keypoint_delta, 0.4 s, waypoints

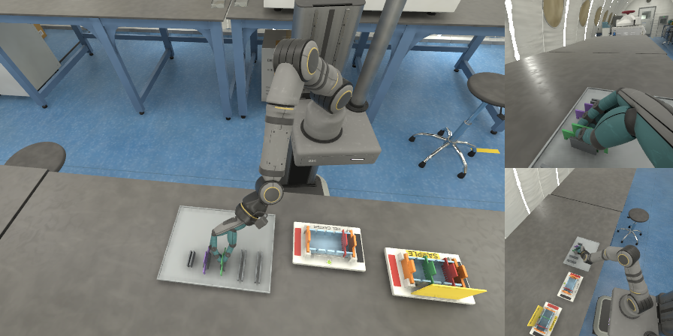R -93 676 208, -8 67 -74, -99 0 12, 0, tips 13 34 104, 18 45 104, 4 46 103. Camera 1576, -2 81 59, 100 2 0

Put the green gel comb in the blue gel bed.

R500488500t500509497i499496498m500497498
